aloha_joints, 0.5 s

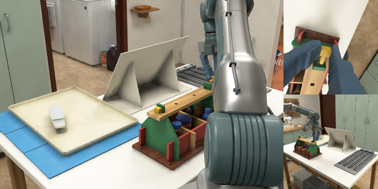R joints 22 53 59 -9 75 -139, 649 -297 1059, -17 -10 -98, -86 -48 19, 19. Torso joints 264. Base. Camera -380 303 1513, 88 -26 -41, -28 -96 -1
[0.392, 0.917, 1.027, -0.158, 1.315, -2.421, 0.22, 0.264, 0.000, 0.000, 0.000]

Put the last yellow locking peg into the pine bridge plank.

[0.391, 0.922, 1.044, -0.159, 1.291, -2.414, 0.01, 0.264, 0.000, 0.000, 0.000]
